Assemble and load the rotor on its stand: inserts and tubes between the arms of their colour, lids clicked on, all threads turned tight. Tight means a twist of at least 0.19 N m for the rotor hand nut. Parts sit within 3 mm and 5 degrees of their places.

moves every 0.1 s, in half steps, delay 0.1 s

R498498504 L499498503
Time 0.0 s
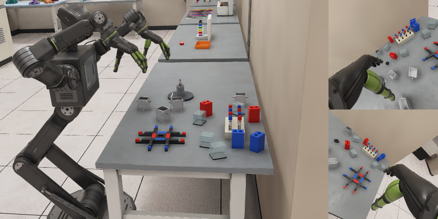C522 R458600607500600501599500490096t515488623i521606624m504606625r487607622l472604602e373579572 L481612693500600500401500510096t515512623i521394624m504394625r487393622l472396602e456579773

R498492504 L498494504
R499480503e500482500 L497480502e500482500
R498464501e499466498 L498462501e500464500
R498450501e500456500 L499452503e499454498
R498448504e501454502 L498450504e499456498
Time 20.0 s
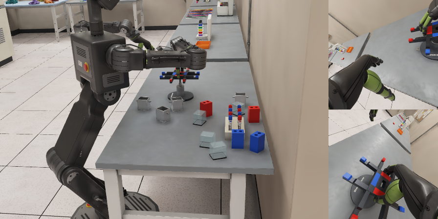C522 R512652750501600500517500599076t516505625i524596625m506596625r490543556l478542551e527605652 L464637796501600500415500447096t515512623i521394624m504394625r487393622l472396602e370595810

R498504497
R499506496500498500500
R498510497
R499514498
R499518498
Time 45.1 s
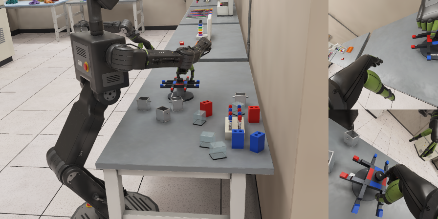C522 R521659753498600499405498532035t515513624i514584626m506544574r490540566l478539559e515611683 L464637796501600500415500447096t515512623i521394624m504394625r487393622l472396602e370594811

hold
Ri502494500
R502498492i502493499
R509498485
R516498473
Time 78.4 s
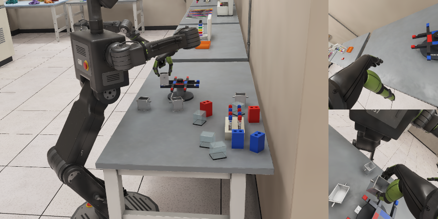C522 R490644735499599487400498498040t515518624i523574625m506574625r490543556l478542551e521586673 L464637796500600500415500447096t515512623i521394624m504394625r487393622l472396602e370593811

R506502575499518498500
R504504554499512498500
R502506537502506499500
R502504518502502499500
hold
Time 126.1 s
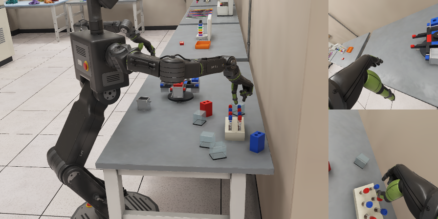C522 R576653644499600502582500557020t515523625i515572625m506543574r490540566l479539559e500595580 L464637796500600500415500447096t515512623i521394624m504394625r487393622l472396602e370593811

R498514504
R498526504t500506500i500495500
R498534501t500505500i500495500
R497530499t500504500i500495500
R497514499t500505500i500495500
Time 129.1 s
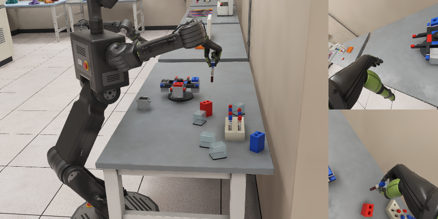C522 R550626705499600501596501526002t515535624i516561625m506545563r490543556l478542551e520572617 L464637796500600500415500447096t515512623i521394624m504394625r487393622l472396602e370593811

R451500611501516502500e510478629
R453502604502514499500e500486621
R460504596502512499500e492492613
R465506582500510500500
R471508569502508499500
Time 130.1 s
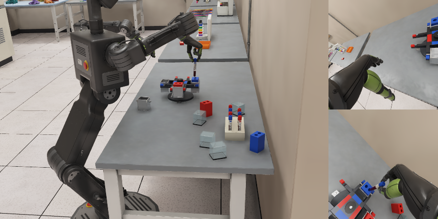C522 R533631745498600502600502509002t515535624i516561625m506545563r490543556l478542551e519569666 L464637796501600500415500447096t515512623i521394624m504394625r487393622l472396602e370593811

hold
Rt503512496
R499498498499502498500
R496500498500502493500
R492502495501500487500
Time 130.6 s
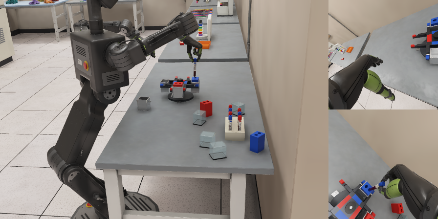C522 R533631745500600502600500508002t515535624i516561625m506545563r490543556l478542551e519569666 L464637796501600500415500447096t515512623i521394624m504394625r487393622l472396602e370593811

R494502494
hold
hold
R499504496
R499512496498500501500
R498520497e498504508
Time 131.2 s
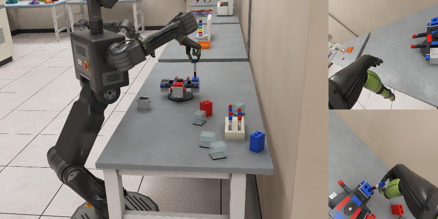C522 R532632745504600502600496508002t515535624i516561625m506545563r490543556l478542551e519569667 L464637796501600500415500447096t515512623i521394624m504394625r487393622l472396602e370593810

R498524497
R498532497
R499540496
R501542497
R499542498
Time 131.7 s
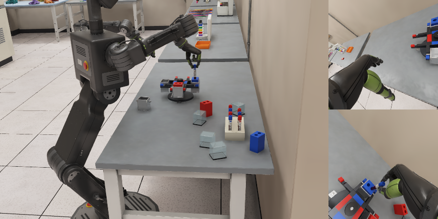C522 R532640744504600501600496508002t515535624i516561625m506545563r490543556l478542551e519572668 L464637796501600500415500447096t515512623i521394624m504394625r487393622l472396602e370593810

R498534497
R499528496
R499522496
R501516497
R499506498
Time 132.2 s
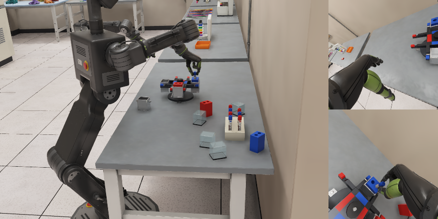C522 R532650744504600501600496508002t515535624i516561625m506545563r490543556l478542551e520578670 L464637796501600500415500447096t515512623i521394624m504394625r487393622l472396602e370593810

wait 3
Rt501506498i501494498
R501496497t500499500i500499500
Rt500498500i500502500
R499494496t500496500i500504500
R499480496t500489500i500510500m500500502r500499502l500499501e496484501
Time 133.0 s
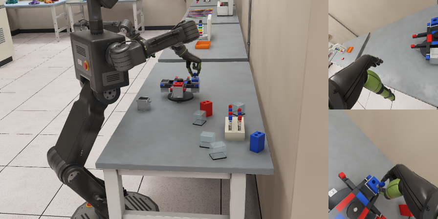C522 R532651744504600501600496508005t515533624i516562625m506545563r490543556l478542551e520578670 L464637796501600500415500447096t515512623i521394624m504394625r487393622l472396602e370593810

R501464490m500501504r501496504l501497503
R508460464500498500500i500505500m500498508r500499505l500499504
R515468431500494500500m500498508r500499503l500499503
R522478402500490500500m500499506r500501504l500501504
R527486387500488500500i499500500l501499504e513486381
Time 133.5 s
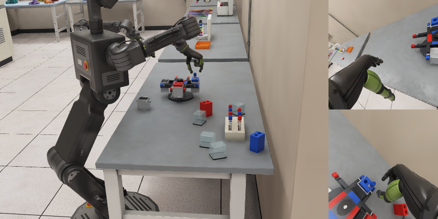C522 R534644737504600501599496511019t515523624i516571625m506543571r490541561l478540555e522573661 L464637796501600499415500447096t515512623i521394624m504394625r487393622l472396602e370593811

R526492383501488502500r500501503l501499504e505492375
R524494384499486503500m500500501r500500502e496504369
R526496383498484501500e485518364
R526496383498484501500r500499501e472522358
R527496380499484503500r500499501e458532358
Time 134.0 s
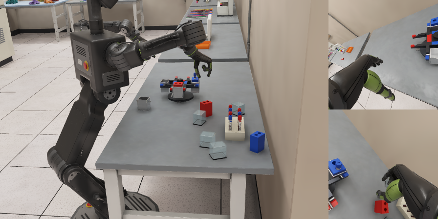C522 R542641706503600502597496523020t515522624i515571625m507543574r490541565l479539559e523573625 L464637796501600500415500447096t515512623i521394624m504394625r487393622l472396602e370593810

R527498380499484503500e446544366
R526500383501482502500e435564375
R526502383501482502500
R525504381498484501500
R526502383498484501500
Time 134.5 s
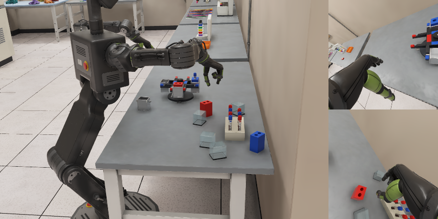C522 R550642673501600503592498539020t515522624i515571625m507543574r490540566l479539560e507587588 L464637796501600500415500447096t515512623i521394624m504394625r487393622l472396602e370593810

R527506384498484501500
R527510384498484501500
R523514392498486501500
R520518403500488500500
R517522420500490500500e464528485
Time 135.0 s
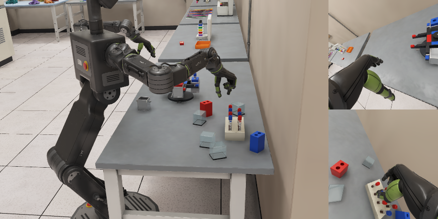C522 R558644642500600503586499552020t515522624i515571625m507543574r490540566l479539560e487602572 L464637796501600500415500447096t515512623i521394624m504394625r487393622l472396602e370593811

R512526435497492499500e476524492
R508528457
R504530473500498500500
R502518489500498500500
R501504497
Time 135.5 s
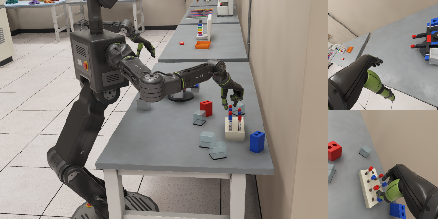C522 R562651627500600502582499557020t515522624i515571625m507543574r490540566l479539560e480607569 L464637796501600500415500447096t515512623i521394624m504394625r487393622l472396602e370593811

hold
hold
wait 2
R497496502
R496496505
hold
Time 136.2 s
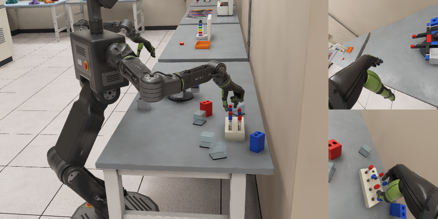C522 R562653626500600502582499557020t515522624i515571625m507543574r490540566l479539560e480607569 L464637796500600500415500447096t515512623i521394624m504394625r487393622l472396602e370593811

hold
hold
R496508501t500505500i500495500
R496520501498500501500
R498530501i500495500
R498534501t500504500i500495500
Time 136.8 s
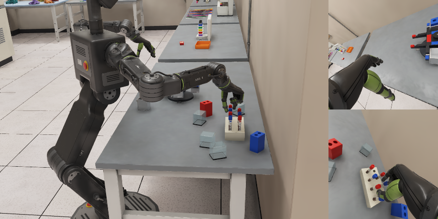C522 R562655626499600502582499557015t515526624i515568625m507543574r490540566l479539560e480607569 L464637796500600500415500447096t515512623i521394624m504394625r487393622l472396602e370593811

R498524501i501495500
Rt500504500i501495500
Rt500504500i501495500
Rt500504500i500495500
R497498499t500504500i500495500
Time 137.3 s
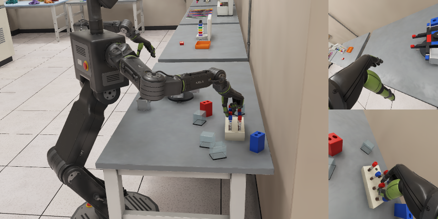C522 R562660626499600502582500557006t515531624i516561626m507543574r490540566l479539560e481606569 L464637796500600500415500447096t515512623i521394624m504394625r487393622l472396602e370593811

Rt500502499i500497499
Rt500507498i501493497m500500498r500500498l500500498
Rt501512496i502489495m500500497r500500497l501500497
Rt501513496i502489496m500500497r500500497
R498494501t502513496m500500497r500500497l501501497
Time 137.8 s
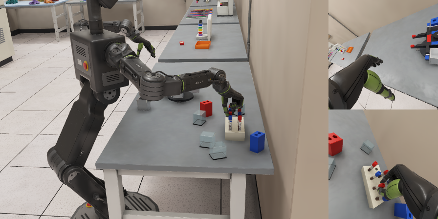C522 R562660626499600502582500557004t515532624i516558625m507544572r490540564l479539558e481606569 L464637796500600500415500447096t515512623i521394624m504394625r487393622l472396602e370593811

R498478501m500500497r500500497
R498456501i502488496m500500497r500500497l500500498
R497434502500498500500m500500497r500500497l500500498
R495416508e507500503
R489398524500494500500m500500497r500501498l500501498e516498506
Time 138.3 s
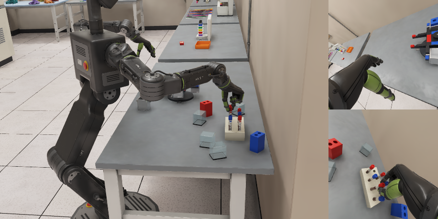C522 R562652627499600502582499558003t515533624i516558625m507544568r490540559l479539554e481606569 L464637796500600500415500447096t515512623i521394624m504394625r487393622l472396602e370593811

R481394541500490500500
R471402562500488500500m500500497r499501498l500501498
R461416580501486502500
R455436592500486500500
R451452601500486500500m500501499r500502499l500501499
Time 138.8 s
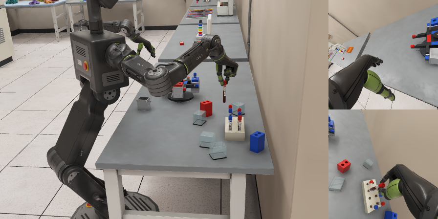C522 R556626640499600502576499565003t515533624i516558625m507544564r490541557l478541551e488602572 L464637796500600500415500447096t515512623i521394624m504394625r487393622l472396602e370593811

R448464608501484502500
R447474609501484502500
R445482610500482500500e548450540
R447490609500482500500e549442549
R447494609500484500500
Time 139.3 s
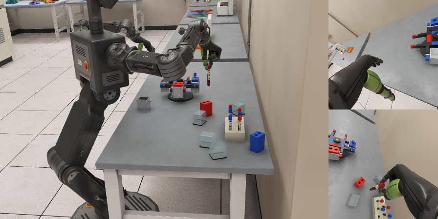C522 R541617669499600501565500576003t515533624i516558625m507545563r490543556l478542550e500590581 L464637796500600500415500447096t515512623i521394624m504394625r487393622l472396602e370593811

R445498610502484499500
R446500612502484499500
R447504609501484502500e547448586
R447508609501484502500e541450593
R447510606502486499500e537460600
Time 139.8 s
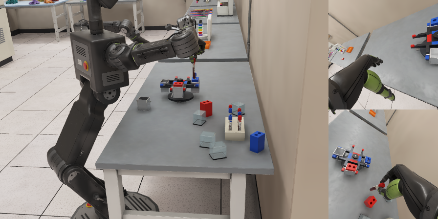C522 R526618699498600501552500585003t515533624i516558625m507545563r490543556l478542550e514574602 L464637796500600500415500447096t515512623i521394624m504394625r487393622l472396602e370593811

R450518599502488499500e531472599
R457522588503490501500e522482593
R465528568503492501500
R473532551502494499500
R484532530502496499500
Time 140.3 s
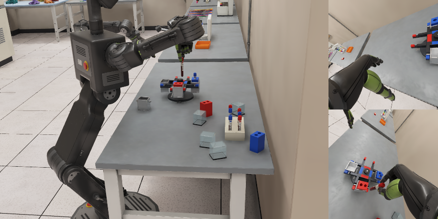C522 R513624725498600501543500590003t515533624i516558625m507545563r490543556l478542550e521567628 L464637796500600500415500447096t515512623i521394624m504394625r487393622l472396602e370593811

R492530513t503512496i501489496
R497518502
hold
hold
hold
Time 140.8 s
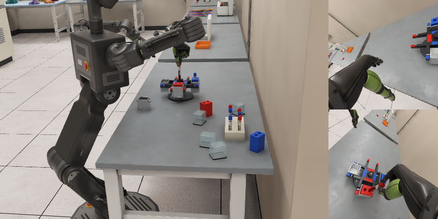C522 R511630730498600501541500591003t516533624i516558625m507545563r490543556l478542550e523569634 L464637796501600500415500447096t515512623i521394624m504394625r487393622l472396602e370593811

hold
hold
R503498493
hold
R499498496500498500500
R498498497
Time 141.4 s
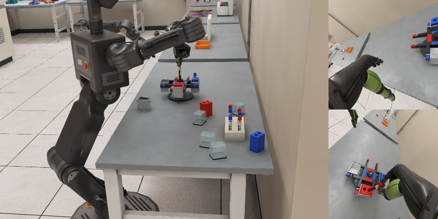C522 R511630729498600501541500591003t516533624i516558625m507545563r490543556l478542550e523569633 L464637796501600500415500447096t515512623i521394624m504394625r487393622l472396602e370593811

hold
R498500497
R498506497502502499500
R498514497502504496500
R499522496
R498526497
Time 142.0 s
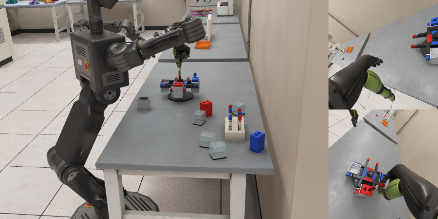C522 R511632729500600502542498591003t516533624i516558625m507545563r490543556l478542550e523570633 L464637796501600500415500447096t515512623i521394624m504394625r487393622l472396602e370593811

R499532498e506512506
R499540498e507516510
R498544497e509524506
R499542496e507524507
R499536496
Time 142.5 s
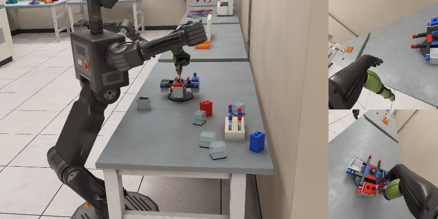C522 R511642729500600502542498591003t516533624i516558625m507545563r490543556l478542550e525575635 L464637796501600500415500447096t515512623i521394624m504394625r487393622l472396602e370593811

R499530498
R499522498
R498516497
R498508497t501512496
hold
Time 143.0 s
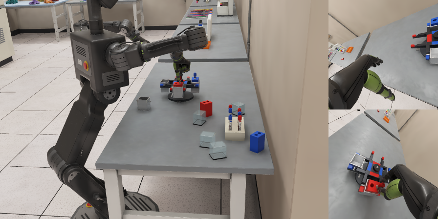C522 R511650729500600502542498591003t516533624i516558625m507545563r490543556l478542550e526580637 L464637796501600500415500447096t515512623i521394624m504394625r487393622l472396602e370593810

hold
hold
R501496497t501506498i501494498
Rt501500500i500499500
Rt500498500i500502500
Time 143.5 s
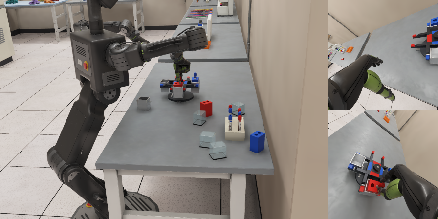C522 R511650729500600502542498591004t515532624i516559625m507545563r490543556l478542550e526580637 L464637796501600500415500447096t515512623i521394624m504394625r487393622l472396602e370593810

R499494498t500496500i500504500
R499478496t500490500i500511500m500500502r500499502l500499501
R503462491i499511500m500497504r500497503l501498505
R520462465500502500500t499495500i499507500m500500505r500498506l500499504
R538470434501504502500m499500506r500499504l501498504e483486423
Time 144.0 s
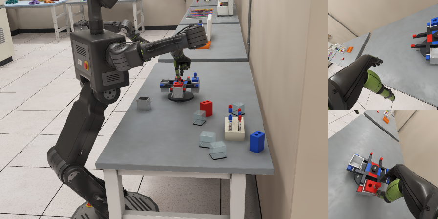C522 R512645728500600502542498591019t516523624i515570625m507543566r490541558l478540553e526578635 L464637796501600500415500447096t515512623i521394624m504394625r487393622l472396602e370593810

R553478408501506502500m499500506l501499504
R561486396500508500500m500500505r500500502l501499504
R564492394498508501500m500500503r500500502
R564494394498510501500m500500502r500500502
R564496394498510501500r500500502l500500501
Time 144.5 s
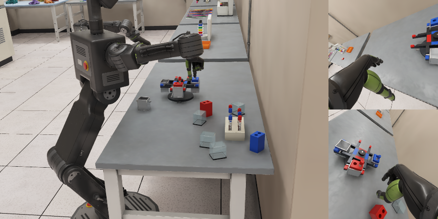C522 R529641703499600503548498588020t515522624i515571625m506543573r490540563l479539559e519580607 L464637796501600500415500447096t515512623i521394624m504394625r487393622l472396602e370593810

R564498394498510501500r500500502e448532420
R564500396497510499500r500500502e449528433
R564502396497512499500
R564504396498512501500
R564508396500510500500
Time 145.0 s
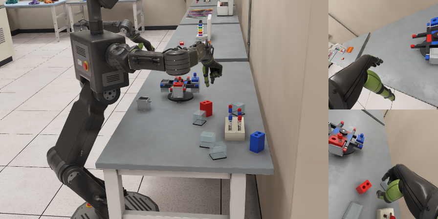C522 R547641674499600502558499582020t515522624i515571625m506543574r490540566l479539560e505590585 L464637796501600500415500447096t515512623i521394624m504394625r487393622l472396602e370594811

R560514401499508498500
R554518410497506499500
R543522424498506501500
R534528439500506500500
R523532461
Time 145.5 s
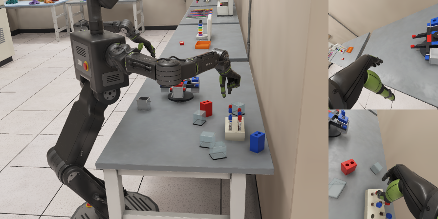C522 R563647650498600502563500577020t515522624i515571625m506543574r490540566l479539560e496597577 L464637796500600500415500447096t515512623i521394624m504394625r487393622l472396602e370593811

R510532479499502498500
R502518492
R499504498
hold
hold
hold
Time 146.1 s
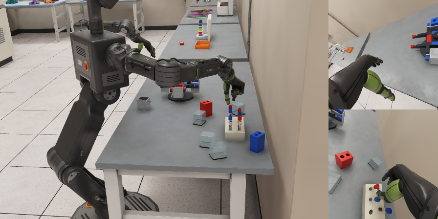C522 R566652646499600502564499577020t515522624i515571625m506543574r490540566l479539560e495597577 L464637796500600500415500447096t515512623i521394624m504394625r487393622l472396602e370593811

hold
R497496502
R495496503
hold
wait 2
R497510499t500504500i500495500
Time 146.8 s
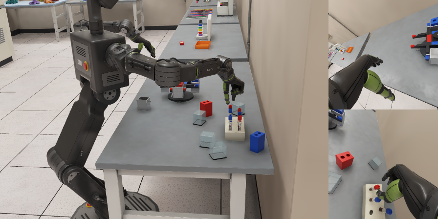C522 R565652646499600502564499577020t515522624i515571625m506543574r490540566l479539560e495597577 L464637796500600500415500447096t515512623i521394624m504394625r487393622l472396602e370593811

R496522501
R496532501i500495500
R498536501t500503500i500495500
R500522500i500495500
R497508499t500503500i500495500
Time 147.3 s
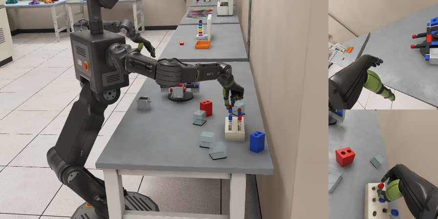C522 R565660646499600501564500577012t515527624i515565625m506543574r490540566l479539560e496598577 L464637796500600500415500447096t515512623i521394624m504394625r487393622l472396602e370593811

Rt500503500i500495500
Rt500503500i501495500
Rt500503500i501495500
Rt500503500i501494500
Ri500496499
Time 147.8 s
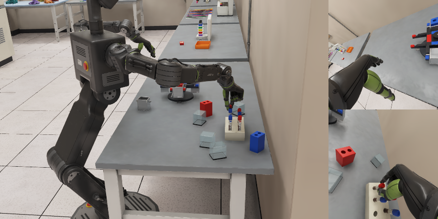C522 R565661646499600502564499577006t515530624i516558626m506543574r490540566l479539560e496598577 L464637796500600500415500447096t515512623i521394624m504394625r487393622l472396602e370593811

Rt501508498i501492497m500500498r500500498l500501498
Rt501513496i502489495m500500497r500500497l501500497
R497494499m500500497r500500497l501501497
R497476499t501514496i502487495m500500497r500500497l501501497
R498456501m500500497r500500497
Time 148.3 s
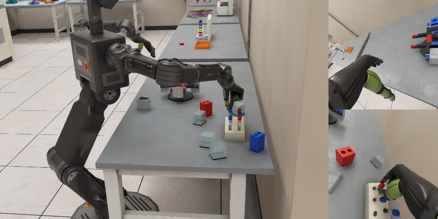C522 R565660646499600502564500577004t515532624i516557625m506543571r490540563l479540556e496598577 L464637796500600500415500447096t515512623i521394624m504394625r487393622l472396602e370593811

R497432502m500500497r500500497l500500498
R496410505500498500500
R490392514500496500500m500500497r500501497l500500498
R481384526498496501500
R469384544498494501500
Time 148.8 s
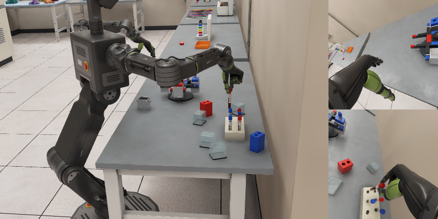C522 R564637648499600502563499578004t515532624i516557625m506544567r490541559l479540553e495597577 L464637796500600500415500447096t515512623i521394624m504394625r487393622l472396602e370593811

R459394558500492500500m500500497r499501498l500501498
R448412574500492500500e525464524
R439430585501494502500e527456527
R434448593501494502500m500501499r500501499l500501499
R430466598500492500500
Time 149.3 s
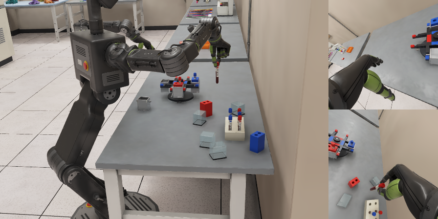C522 R550613667499600501558500581004t515532624i516557625m506544564r490542556l478541551e502588583 L464637796500600500415500447096t515512623i521394624m504394625r487393622l472396602e370593811

R428478602500490500500
R428486602500492500500
R428492602501492502500e535452561
R427496605503492501500e533446572
R426496603502492499500
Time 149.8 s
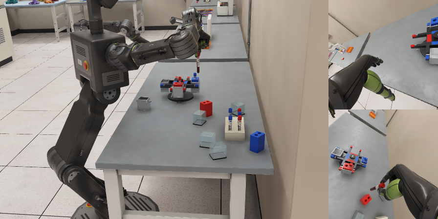C522 R531609695498600501551500586004t515532624i516557625m507545563r490543556l478542551e511576597 L464637796500600500415500447096t515512623i521394624m504394625r487393622l472396602e370593811

R426498603500492500500
R428502602501492502500e524454599
R432510597503494501500e516458602
R443534580502494499500e515478588
R456560560502494499500e516502573
